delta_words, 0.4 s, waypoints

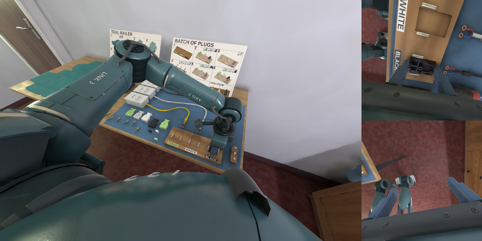R 439 278 62, 0 100 0, 92 0 -39, 110. L 142 452 254, -1 100 1, 38 0 92, 53. Base. Head 23 49. Camera 479, 0 75 66, 100 0 0

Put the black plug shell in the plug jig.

R up 1 L up 2 tipaway 0 open 10 B500500500 E500500
